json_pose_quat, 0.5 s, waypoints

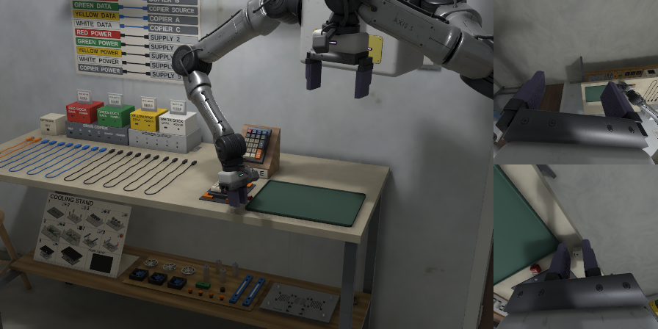R 194 -280 41, 1 18 -98, 100 -7 0, 23. L 523 226 538, 0 0 -100, 0 -100 0, 94. Base. Camera 1516 783 800, -74 -58 -35, -62 79 1
{"right": {"position": [0.194, -0.280, 0.041], "rotation": [0.063, -0.729, -0.679, -0.066], "gripper": 0.023}, "left": {"position": [0.523, 0.226, 0.538], "rotation": [0.000, -1.000, 0.000, 0.000], "gripper": 0.094}, "base": [0.000, 0.000, 0.000]}

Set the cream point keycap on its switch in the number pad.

{"right": {"position": [0.193, -0.283, 0.018], "rotation": [0.062, -0.729, -0.678, -0.066], "gripper": 0.027}, "left": {"position": [0.523, 0.225, 0.538]}}
